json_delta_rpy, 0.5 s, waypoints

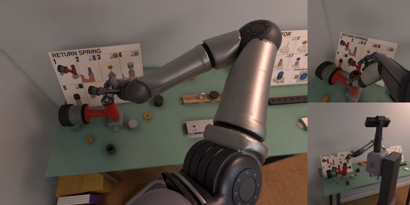R 482 -100 260, 33 60 -73, 88 -48 0, 34, tips 13 7 105, 12 72 105, 6 37 62, -8 34 55. Base. Head -37 57. Camera 106 -45 716, 44 -33 -84, -60 -80 0

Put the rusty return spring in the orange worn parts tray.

{"arm": {"position": {"x": 6.6, "y": -37.6, "z": -8.0}, "rotation": {"roll": -0.2, "pitch": 0.0, "yaw": 0.1}, "thumb": {"thumb_x": 0.1, "thumb_y": 0.4, "thumb_z": 0.0}, "index": {"index_x": 0.0, "index_y": 0.2, "index_z": 0.0}, "middle": {"middle_x": 0.0, "middle_y": -0.1, "middle_z": -0.7}, "ring": {"ring_x": 0.0, "ring_y": 0.0, "ring_z": -0.8}}, "base": {"forward": 0.2, "left": 0.1, "turn_left": 0.0}, "head": {"pan": 0.1, "tilt": -0.1}}
